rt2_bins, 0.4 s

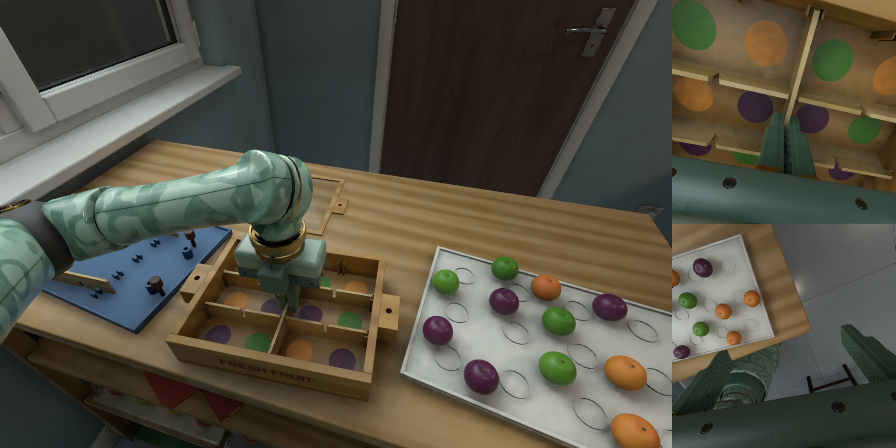R 542 -384 303, 0 0 -100, 0 -100 0, 110. L 431 231 41, 0 0 -100, 25 -97 0, 3. Base. Head 26 41. Camera 197 37 456, 68 33 -66, 44 -90 0

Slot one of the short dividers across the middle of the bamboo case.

0 128 128 128 128 128 128 0 128 128 128 128 128 128 213 128 128 128 128 128
